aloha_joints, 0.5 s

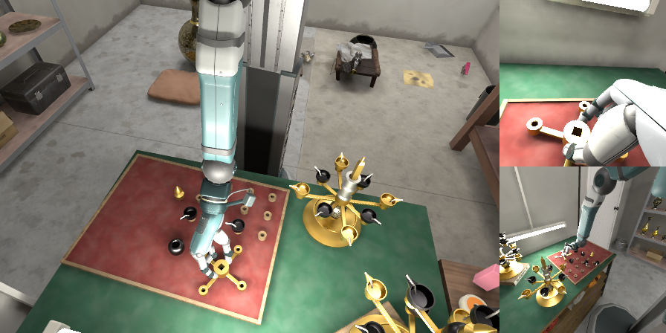R joints -9 110 58 -34 45, 628 126 34, 22 47 -86, 90 -43 0, 17, tips 15 24 124, 16 69 126, 6 43 67. Torso joints 970. Base. Camera 844 251 700, -61 -19 -77, -33 94 3
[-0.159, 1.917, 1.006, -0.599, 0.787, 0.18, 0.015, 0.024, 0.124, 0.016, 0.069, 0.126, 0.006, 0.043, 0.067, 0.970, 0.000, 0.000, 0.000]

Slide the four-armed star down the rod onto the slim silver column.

[-0.159, 1.723, 1.267, -0.666, 0.786, 0.02, 0.017, 0.044, 0.118, 0.018, 0.048, 0.118, 0.006, 0.044, 0.064, 0.970, 0.000, 0.000, 0.000]
